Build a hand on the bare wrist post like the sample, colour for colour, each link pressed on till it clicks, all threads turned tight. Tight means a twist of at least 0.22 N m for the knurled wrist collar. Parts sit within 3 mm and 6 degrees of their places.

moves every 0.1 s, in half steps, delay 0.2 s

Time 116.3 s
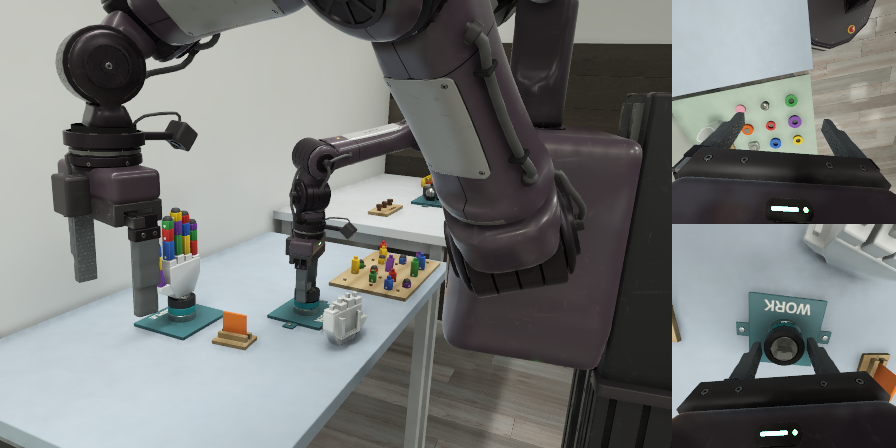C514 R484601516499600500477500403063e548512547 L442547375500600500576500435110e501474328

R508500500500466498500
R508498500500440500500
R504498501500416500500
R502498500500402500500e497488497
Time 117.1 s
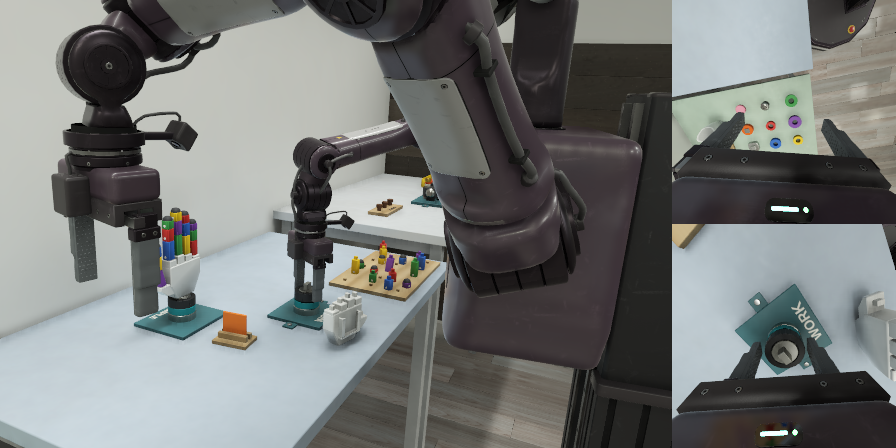C514 R485601516500600500564500423063e548511547 L442547375500600500576500435110e501474328

R500498500500396500500e491486494
R502498498500396500500
R502498498500396502500
R502498498500396502500e495488495
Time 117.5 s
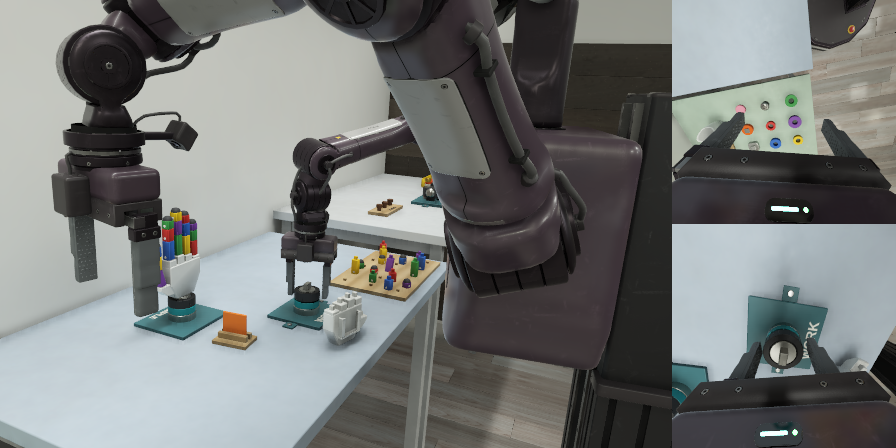C514 R485601516501600500600499491063e548509546 L442547375500600500576500435110e501474328

R502498500500396500500
R500498500500396500500
R502500498500396500500
R502498498500396502500e494484492
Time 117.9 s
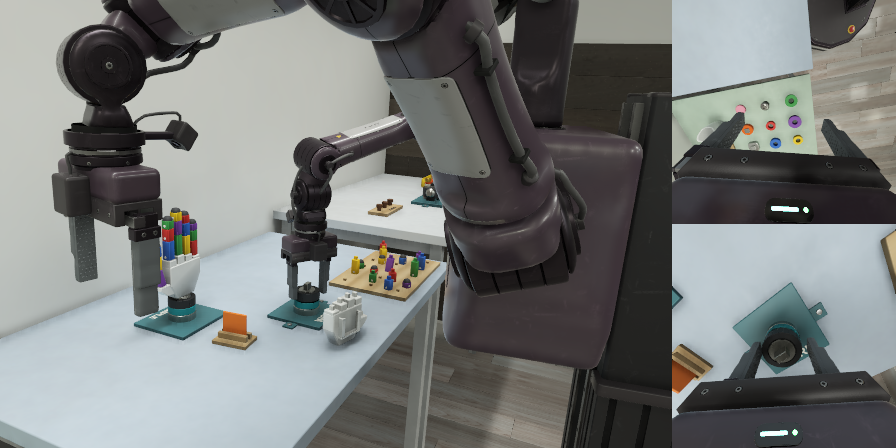C514 R485601516500600500576500565063e548506545 L442547375500600500576500435110e501474328

R502498498500396502500
R502498500500396500500e494504499
R502500500500396500500
R502500500500396500500
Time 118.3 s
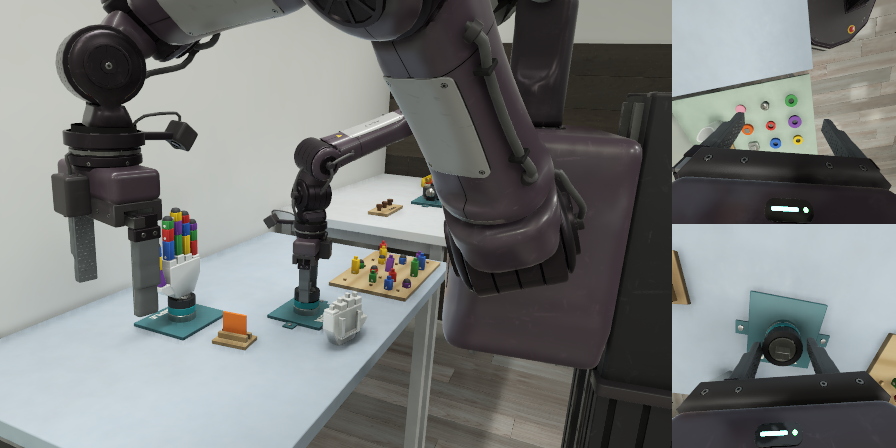C514 R485601516500600500507500600063e547503544 L442547375500600500576500435110e501474328

R500498498500396502500e496502499
R502498498500396502500
R502498500500396500500
R502498500500408500500
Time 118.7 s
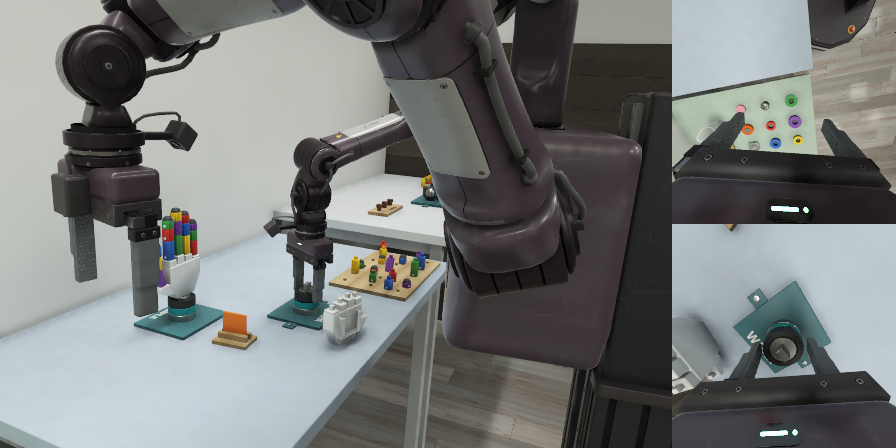C514 R485601516500600500434500575063e547505545 L442547375500600500576500435110e501474328

R502498498500430500500
R502500498500456500500
R500500500500480500500
R502498500
